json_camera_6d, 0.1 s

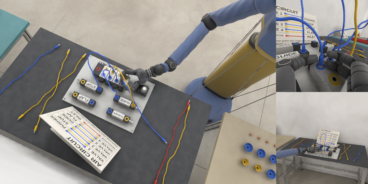R -108 -60 1259, -94 34 -7, -35 -92 18, 21, tips 0 -23 159, 15 21 160, -15 21 160. Base. Camera 1251, 10 -32 -94
{"arm": {"position": [-0.108, -0.060, 1.259], "rotation": [0.002, -0.193, -0.981, -0.347, -0.920, 0.180], "gripper": 0.021, "thumb": [0.000, -0.023, 0.159], "index": [0.015, 0.021, 0.160], "middle": [-0.015, 0.021, 0.160]}, "base": [0.000, 0.000, 0.000]}

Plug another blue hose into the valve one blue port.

{"arm": {"position": [-0.107, -0.062, 1.255], "rotation": [0.004, -0.193, -0.981, -0.347, -0.920, 0.180], "gripper": 0.020, "thumb": [0.000, -0.022, 0.159], "index": [0.015, 0.020, 0.160], "middle": [-0.015, 0.020, 0.160]}, "base": [0.000, 0.000, 0.000]}
